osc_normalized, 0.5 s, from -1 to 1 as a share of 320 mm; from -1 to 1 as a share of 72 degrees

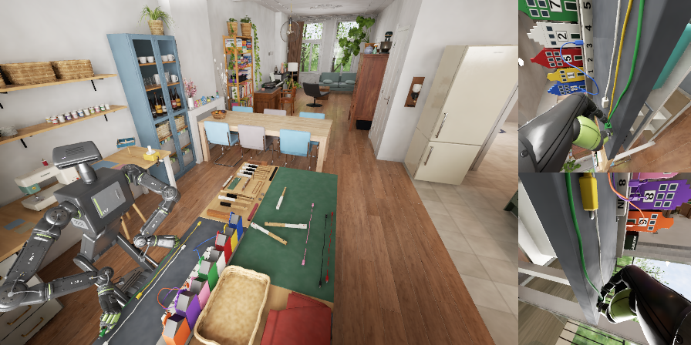R 387 -420 20, 1 -79 -61, 100 1 1, 1, tips 14 35 124, 17 57 124, 7 45 64, -10 41 57, -22 41 52. L 389 89 21, -1 78 -63, -100 -1 1, 0, tips 15 -36 123, 16 -58 125, 7 -44 64, -10 -42 57, -21 -41 51. Base. Camera 1186 -653 1077, -27 82 -51, 95 31 -2

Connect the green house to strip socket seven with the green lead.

[0.085, 0.126, 0.136, 0.153, -0.108, -0.108, 1.00, -0.005, -0.045, 0.024, -0.006, 0.040, 0.022, 0.000, 0.001, -0.004, 0.001, 0.006, -0.003, -0.001, 0.003, -0.003, 0.034, -0.050, 0.127, -0.173, -0.034, 0.037, 1.00, -0.001, 0.043, 0.021, -0.013, -0.049, 0.030, 0.000, 0.000, 0.000, 0.000, 0.000, 0.000, -0.002, -0.004, -0.004, 0.000, 0.000, 0.000]
